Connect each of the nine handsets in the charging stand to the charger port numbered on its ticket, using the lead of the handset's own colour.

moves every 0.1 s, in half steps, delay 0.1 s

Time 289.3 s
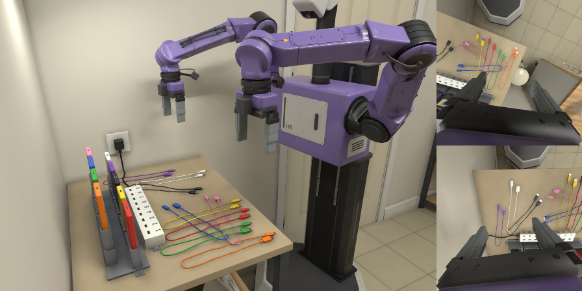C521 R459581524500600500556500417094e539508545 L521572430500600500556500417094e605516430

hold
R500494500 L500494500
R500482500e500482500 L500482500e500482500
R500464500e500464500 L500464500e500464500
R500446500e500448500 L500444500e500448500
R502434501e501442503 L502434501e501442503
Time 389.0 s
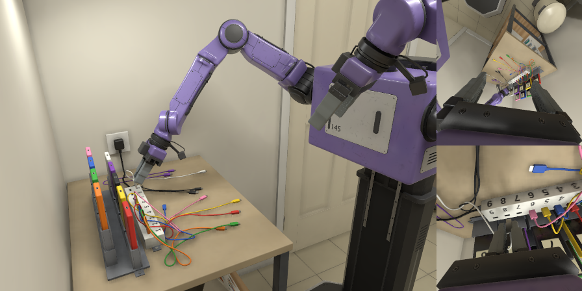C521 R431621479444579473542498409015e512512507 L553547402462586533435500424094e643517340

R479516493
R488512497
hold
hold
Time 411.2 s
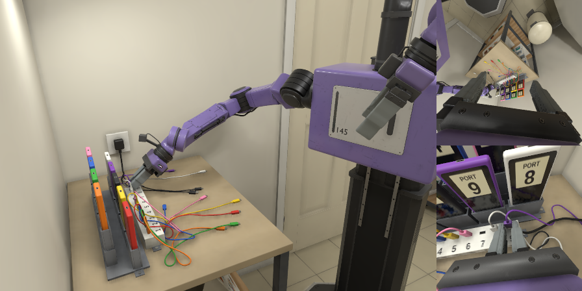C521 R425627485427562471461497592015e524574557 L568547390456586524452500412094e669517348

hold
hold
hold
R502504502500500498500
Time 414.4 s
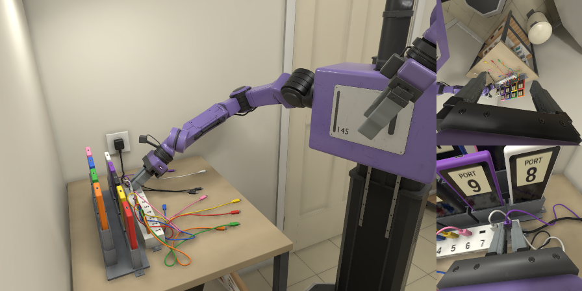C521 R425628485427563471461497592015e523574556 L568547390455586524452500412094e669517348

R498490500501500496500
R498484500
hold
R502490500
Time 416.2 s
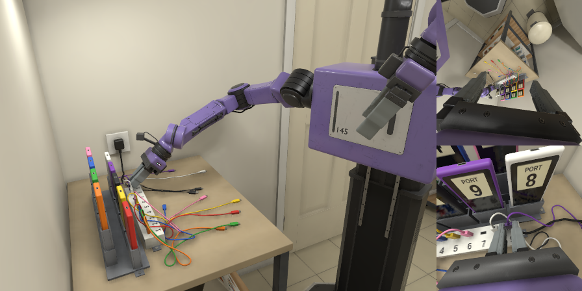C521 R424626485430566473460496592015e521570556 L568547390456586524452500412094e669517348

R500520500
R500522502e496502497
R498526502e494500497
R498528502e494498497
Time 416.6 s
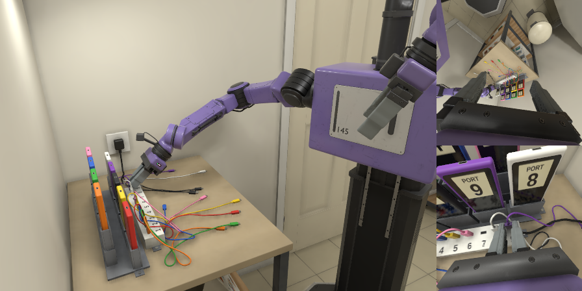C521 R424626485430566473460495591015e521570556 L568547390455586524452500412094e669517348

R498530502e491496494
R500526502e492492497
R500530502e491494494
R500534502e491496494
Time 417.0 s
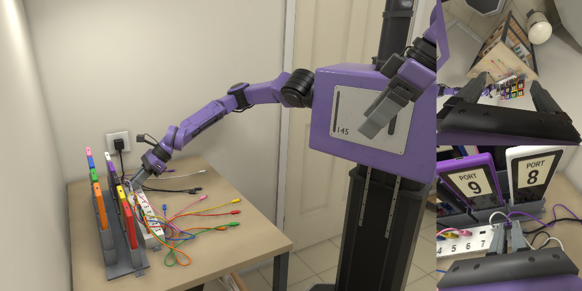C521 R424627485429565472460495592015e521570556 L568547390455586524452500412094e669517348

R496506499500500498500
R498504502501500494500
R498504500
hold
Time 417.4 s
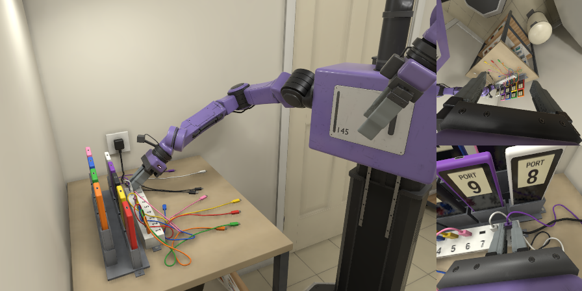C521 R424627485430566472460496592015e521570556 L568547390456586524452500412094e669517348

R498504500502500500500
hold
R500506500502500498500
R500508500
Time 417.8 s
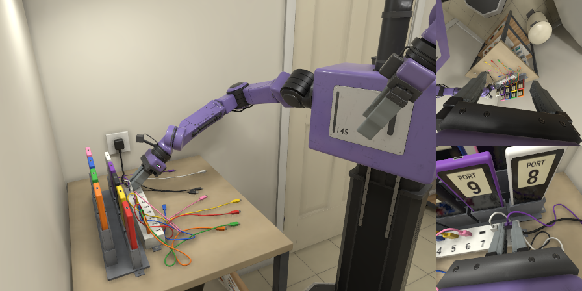C521 R424627485430566473460495592015e521570556 L568547390456586524452500412094e669517348

R500510502501500496500
hold
hold
hold
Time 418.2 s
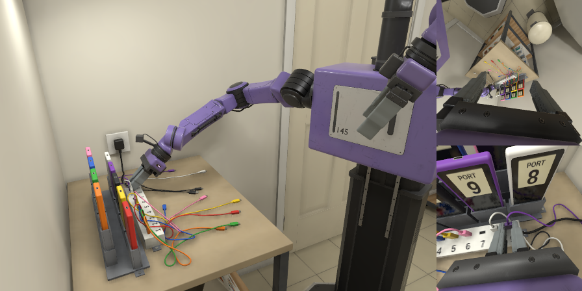C521 R424627485431567473460496592015e521569556 L568547390456586524452500412094e669517348

hold
R500506502502500498510
R504500503502500498508
R519484507
R534460512500500498503
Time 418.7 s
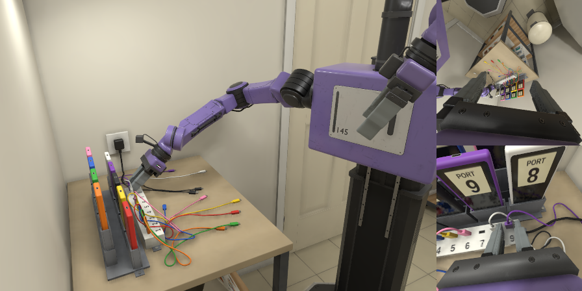C521 R424628485431567473460495591023e521570556 L567547390456586524452500412094e669517348

R550450517499500494500
R558448518497500485500
R562456515493504468500
R569466510491506450500
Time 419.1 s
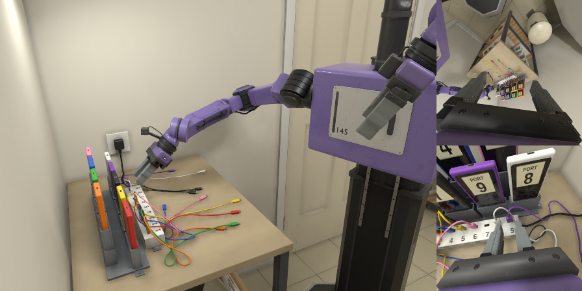C521 R432620487434570473460498592027e529573560 L568547390456586524452500412094e669517348

R574472505491508435500
R579474502493510428500
R579480502493512426500
R579492502497514424500
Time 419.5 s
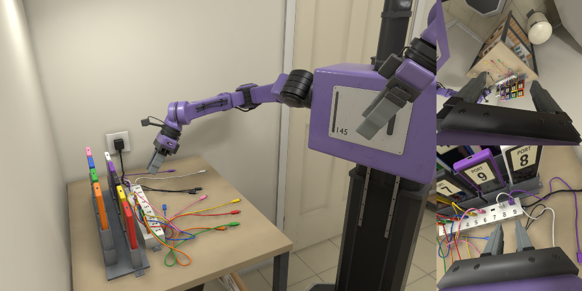C521 R444615489460587472467515593027e528569561 L568547390456586524452500412094e669517348

R579508504499514425500
R577522504503514425500
R576532506505516426500
R574538507509516426500
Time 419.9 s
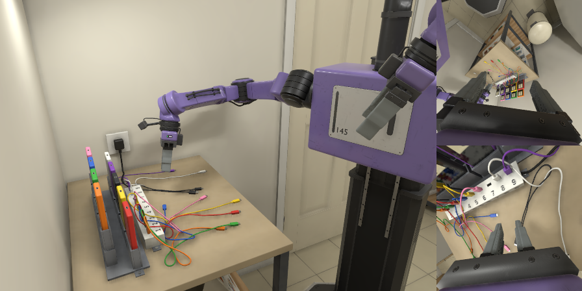C521 R457617490496596473484526595027e522563558 L568547390456586524452500412094e669517348

R570540506513516427500
R564540507517516428500
R552538505519516428500
R540536505523514429500
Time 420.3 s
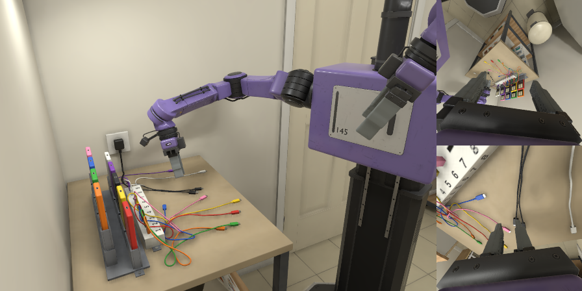C521 R468624491532592479502522598027e513556552 L568547390456586524452500412094e669517348

R530534503525512429500
R522530502526512436500
R514520501518508455500
hold
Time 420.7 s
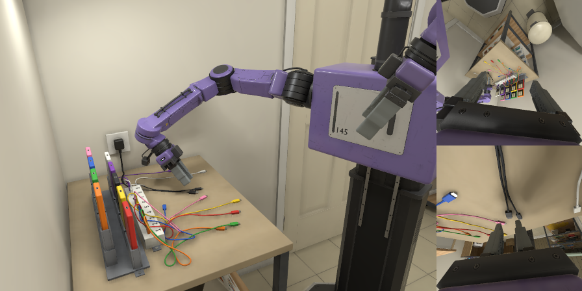C521 R473629492564576487515504599027e501550536 L567547390456586524452500412094e669517348

R504502499504502491500
R502500500
hold
hold
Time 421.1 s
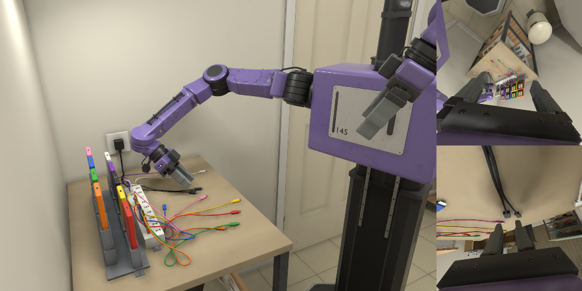C521 R474630492569571489516500599027e499550534 L568547390456586524452500412094e669517348

hold
R502522498
R507540497500502502500
R507546497
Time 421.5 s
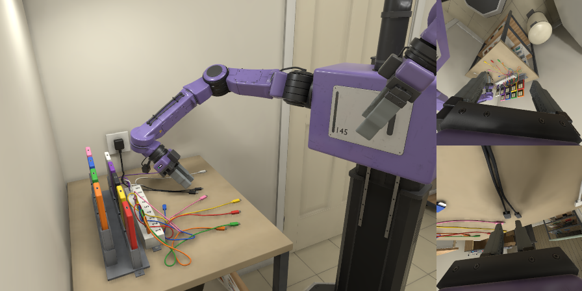C521 R474631491569571488516500599027e499550533 L568547390456586524452500412094e669517348

R504534499
R502520500
R502508500500500500473
hold
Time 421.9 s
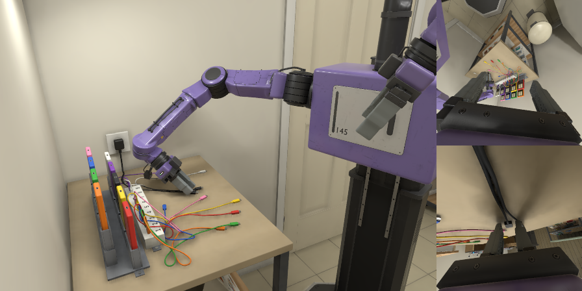C521 R474636491569572488517500599027e498551531 L568547390456586524452500412094e669517348

R502506500500500500500
hold
R500502500
R498486500
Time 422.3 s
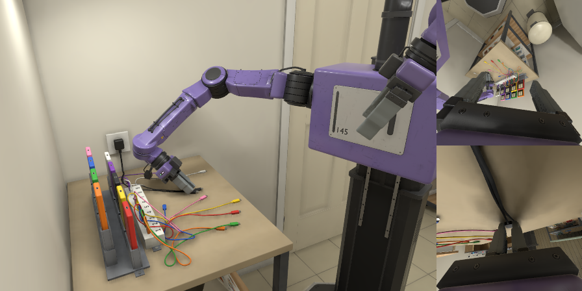C521 R474636491569572488517500599015e498551531 L568547390456586524452500412094e669517348

R494468499497500506500
R492452501490498521500
R488442498483494538500
R483442493479492551500
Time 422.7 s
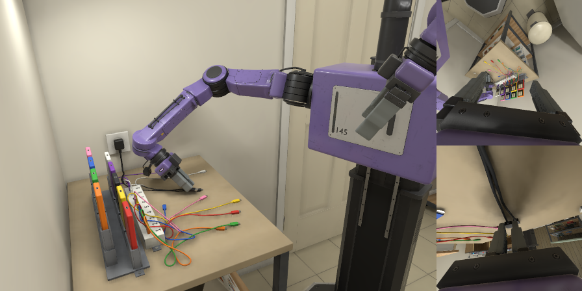C521 R473632491564575487516504599015e503550539 L567547390456586524452500412094e669517348

R474444487478490557500
R459452478477488559500
R446458472479488559500
R435464464483486560500
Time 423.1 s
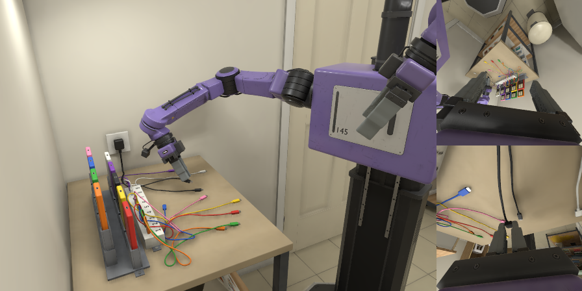C521 R469623489539590479507520598015e513556551 L568547390456586524452500412094e669517348

R428468461485486562500
R424472458486486565500
R422476460488486565500
R420478459492486566500
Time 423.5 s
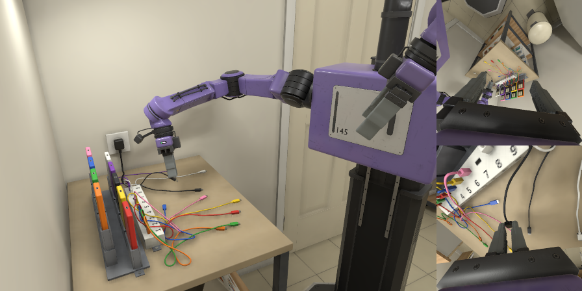C521 R457618483509596473490528596015e515558553 L568547390456586524452500412094e669517348

R418482459495486564500
R420486459497486564500
R422492460499488565500
R431502467502488565500
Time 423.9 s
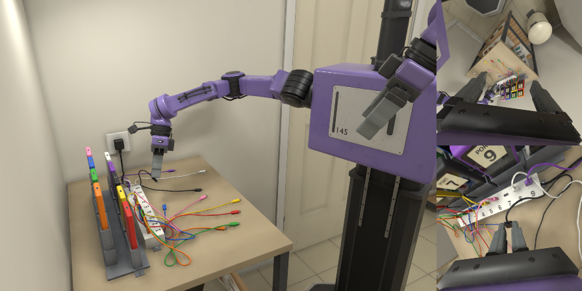C521 R444615476477592470473524593015e515558553 L568547390456586524452500412094e669517348

R438512473504488566500
R449522481506490566500
R460530485507490562500
R474536489506492548500
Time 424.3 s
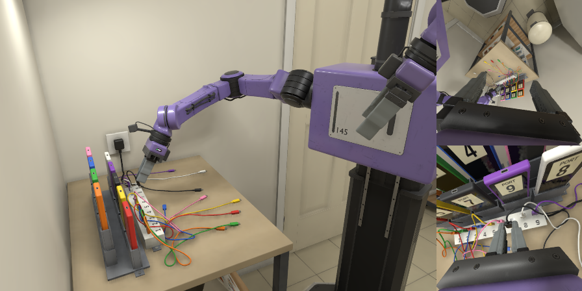C521 R434617472447579470462509592015e514558553 L568547390456586524452500412094e669517348

R485538491505494529500
R493532495
R498520498501500506500
R500510500
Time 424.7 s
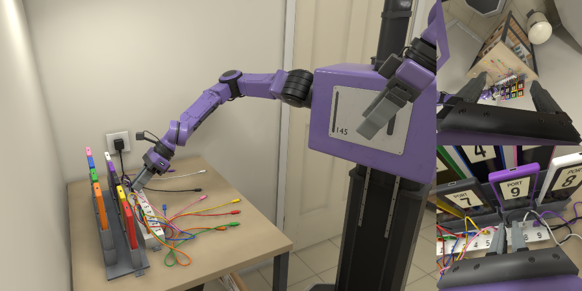C521 R431622470435570470458500591015e513557552 L567547390456586524452500412094e669517348

hold
hold
hold
hold
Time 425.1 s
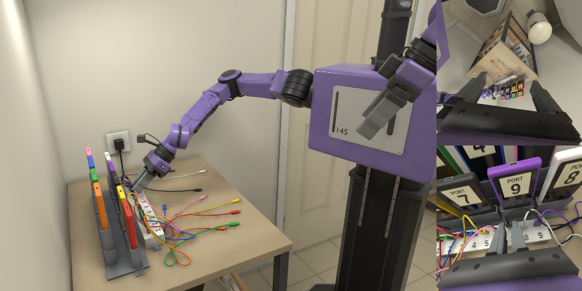C521 R431623470434569470458500591015e513557552 L568547390456586524452500412094e669517348

R502504502
R504508503502500498500
R504510503
R502512502
R502512502
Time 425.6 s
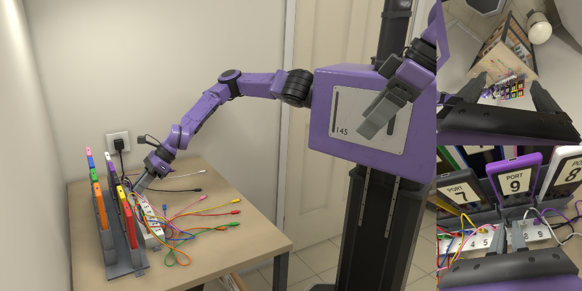C521 R431624471435570470458500591015e513557551 L568547390456586524452500412094e669517348

R500514500
R500514500
R500516500
R500520500
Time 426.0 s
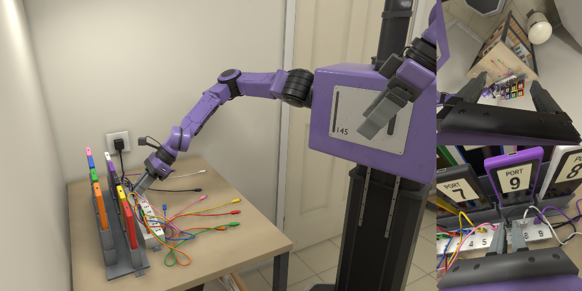C521 R432625471434569470458500591015e512556551 L568547390456586524452500412094e669517348

R500520502
R500522502
R500524502
R500526502
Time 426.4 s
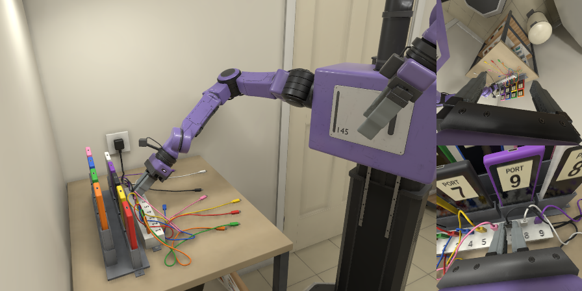C521 R432626471434568470458499591015e512556551 L568547390455586524452500412094e669517348

R500530502
R498524502
R500528502
R500532502
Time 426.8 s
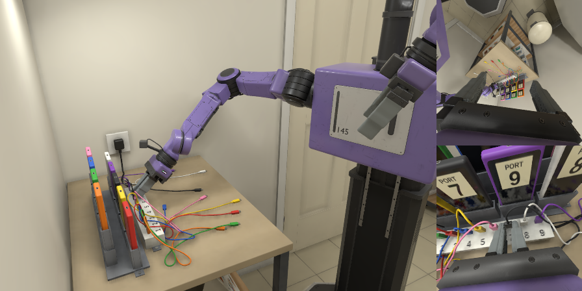C521 R432627471433568470458500591015e511556550 L568547390455586524452500412094e669517348

R500534502
R496504499500500498500
R498504502501500496500
hold
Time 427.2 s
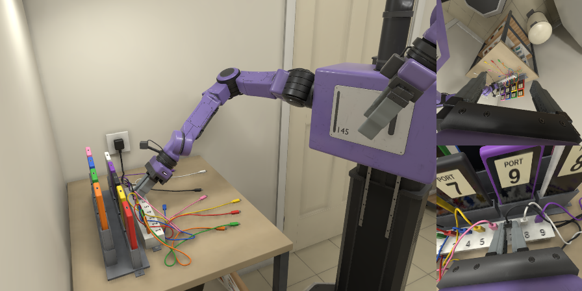C521 R431628471433568470458500591015e511556550 L568547390456586524452500412094e669517348

hold
hold
R498504500
R498504500502500498500
R500506500503500496500
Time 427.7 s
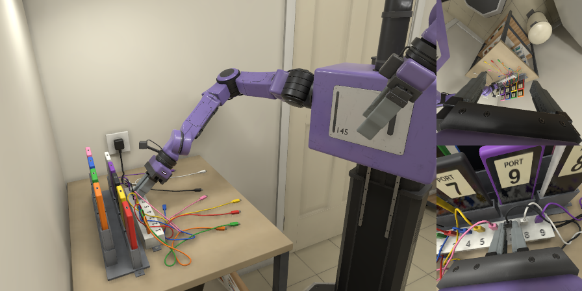C521 R431628471434569470458500591015e511556550 L568547390456586524452500412094e669517348

R500508500
hold
hold
R500506502500500498510
R504500503500500498508
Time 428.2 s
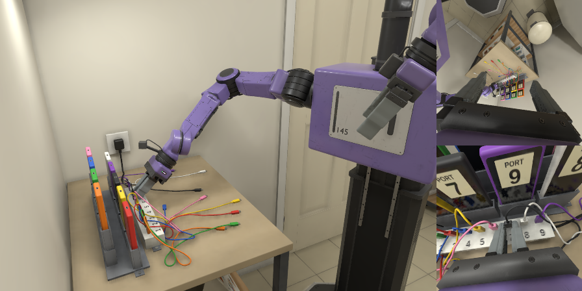C521 R431628471434569470458499591015e511556550 L568547390456586524452500412094e669517348

R517484509
R536464517501500496500
R551448532503500492500
R561448547507500483500
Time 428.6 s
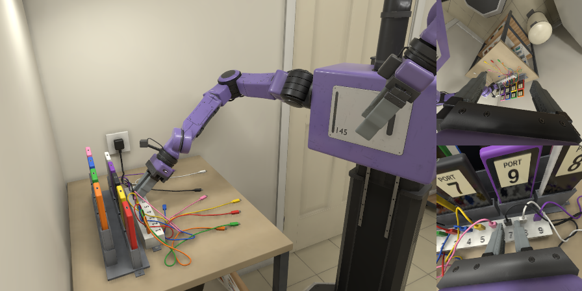C521 R435625472435570470458500591023e517561555 L567547390456586524452500412094e669517348

R565456569512500466500
R572466584519500449500
R578472597524500435500
R583474604527498430500
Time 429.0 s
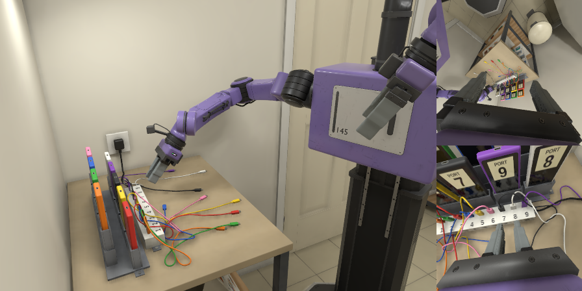C521 R445618484449583476459501591023e527566561 L568547390456586524452500412094e669517348

R586480609528500426500
R586488609530500426500
R586504611530500426500
R584520611530500426500
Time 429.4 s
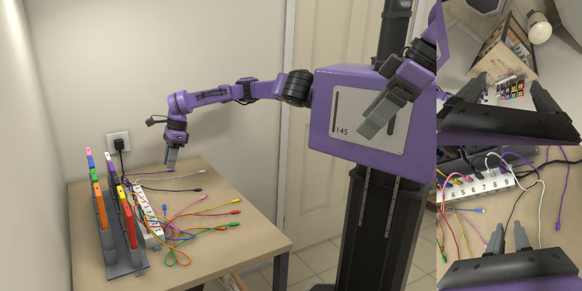C521 R459615501486599491460503592023e529564563 L568547390456586524452500412094e669517348

R582530610532502426500
R580536608531502426500
R576540599531502426500
R570544588531502428500
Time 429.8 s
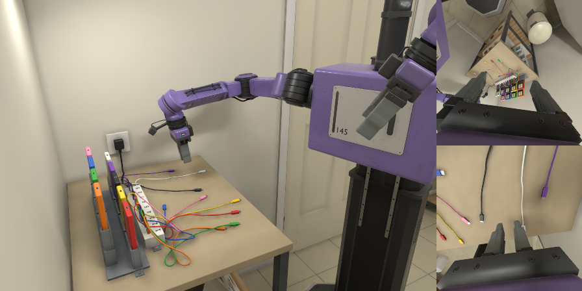C521 R472620519525596507462503593023e526560562 L568547390456586524452500412094e669517348

R557548565533500429500
R543550544532500433500
R526538525523500451500
hold
